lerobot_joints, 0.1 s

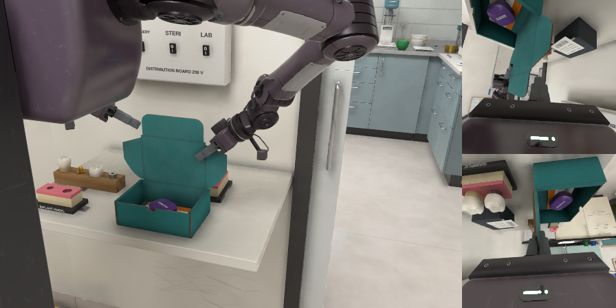R joints 73 45 -111 84 -23 30 44, 497 -82 167, -1 77 -64, -100 -1 -1, 2. L joints 20 57 -42 106 -35 0 49, 505 113 231, 42 -72 -56, 85 53 -4, 0. Torso joints 944. Base. Camera -463 -454 582, 89 27 -37, 30 -95 2
{"right_j1.pos": 73.5, "right_j2.pos": 45.2, "right_j3.pos": -110.7, "right_j4.pos": 84.0, "right_j5.pos": -23.3, "right_j6.pos": 30.1, "right_j7.pos": 44.3, "right_grip.pos": 2, "left_j1.pos": 20.5, "left_j2.pos": 56.7, "left_j3.pos": -42.2, "left_j4.pos": 106.3, "left_j5.pos": -34.8, "left_j6.pos": 0.0, "left_j7.pos": 49.2, "left_grip.pos": 0, "t1.pos": 943.6, "forward.pos": 0.0, "left.pos": 0.0, "turn_left.pos": 0.0}

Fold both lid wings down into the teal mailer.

{"right_j1.pos": 73.5, "right_j2.pos": 45.4, "right_j3.pos": -110.7, "right_j4.pos": 84.3, "right_j5.pos": -23.3, "right_j6.pos": 30.0, "right_j7.pos": 44.3, "right_grip.pos": 0, "left_j1.pos": 25.3, "left_j2.pos": 49.8, "left_j3.pos": -44.3, "left_j4.pos": 98.3, "left_j5.pos": -36.5, "left_j6.pos": 7.5, "left_j7.pos": 41.9, "left_grip.pos": 0, "t1.pos": 943.7, "forward.pos": 0.1, "left.pos": -0.1, "turn_left.pos": 0.0}
